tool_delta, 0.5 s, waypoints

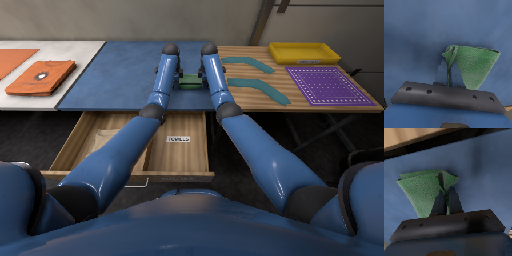R 78 524 652, 0 98 19, 0 19 -98, 13. L -95 524 648, 0 98 18, -3 -18 98, 11. Base. Head 0 57. Camera 1350, 0 84 54, 100 0 0

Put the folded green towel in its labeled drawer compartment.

R501513485509501501494 L500490486490500500496 B500500500 E500500
